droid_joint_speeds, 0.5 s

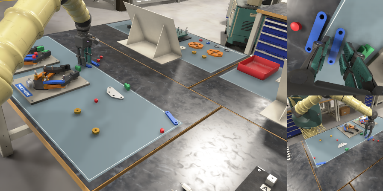R joints 118 -4 15 61 -14 -59 122, 954 -57 30, 0 -1 -100, -97 24 0, 32. Torso joints 561. Base. Camera -188 -677 648, 82 19 -54, 28 -95 9

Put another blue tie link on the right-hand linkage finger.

[-0.02, 0.00, -0.01, 0.00, 0.00, 0.02, 0.00, 0.71, 0.000, 0.000, 0.000, 0.000]
